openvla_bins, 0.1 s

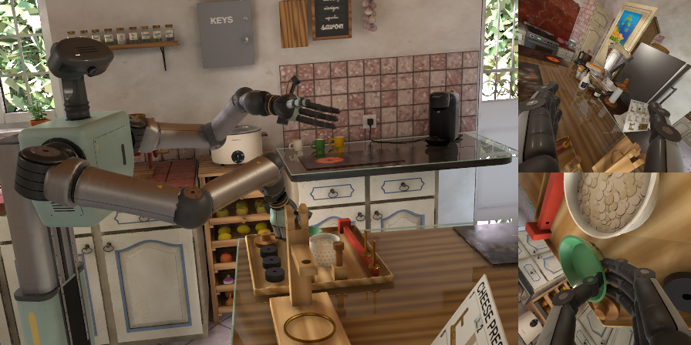R 107 194 1605, 32 71 63, -41 70 -58, 0, tips 0 -6 144, 23 5 145, 0 9 146, -23 5 145. L 169 -170 1447, 76 18 -62, -59 -21 -78, 126, tips 0 76 145, 23 -74 147, 0 -74 147, -23 -74 147. Base. Camera 675, -7 -96 -26

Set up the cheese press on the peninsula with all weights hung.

127 124 126 128 128 128 0 128 128 128 128 128 128 128 128 128 128 128 128 128 128 128 128 128 128 255 128 128 128 128 128 128 128 128 128 128 128 128 128 128 128
